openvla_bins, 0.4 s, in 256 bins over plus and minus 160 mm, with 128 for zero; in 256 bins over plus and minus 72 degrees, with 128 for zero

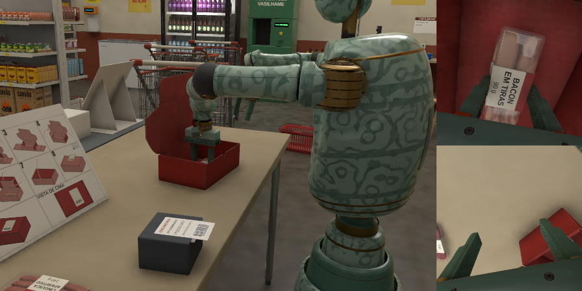R 89 -119 1581, -25 95 17, 46 27 -84, 82. L -54 61 1384, -2 96 29, -90 -14 41, 51. Base. Camera 502, 2 -96 -29

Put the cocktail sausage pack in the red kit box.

128 128 128 128 128 128 191 137 82 105 128 127 128 191 128 128 128
